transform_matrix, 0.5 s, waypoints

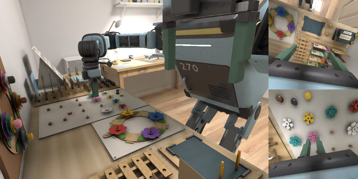R 486 -289 41, 0 0 -100, 7 100 0, 20. L 489 263 240, 0 0 -100, 0 100 0, 110. Base. Camera 713 424 298, -50 -80 -33, -83 55 -7
right matrix: -0.997 0.073 0.002 0.486 0.073 0.997 0.000 -0.289 -0.002 0.000 -1.000 0.041; gripper: 0.020
left matrix: -1.000 -0.001 0.000 0.489 -0.001 1.000 0.000 0.263 0.000 0.000 -1.000 0.240; gripper: 0.110
base: 0.000 0.000 0.000

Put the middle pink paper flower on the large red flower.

right matrix: -0.997 0.073 0.002 0.486 0.073 0.997 -0.001 -0.287 -0.002 0.000 -1.000 0.024
